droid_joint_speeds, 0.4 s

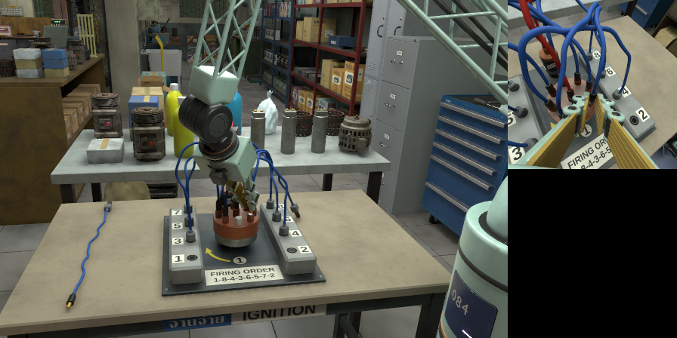R joints 24 45 120 -60 42 158, 505 -429 177, -36 -48 -80, -81 59 1, 14. Torso joints 238. Base. Camera 675 586 655, -17 -92 -35, -99 17 3

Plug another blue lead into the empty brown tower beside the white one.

[0.01, 0.06, -0.01, -0.05, -0.04, 0.06, 1.00, 0.000, 0.000, 0.000, 0.000]
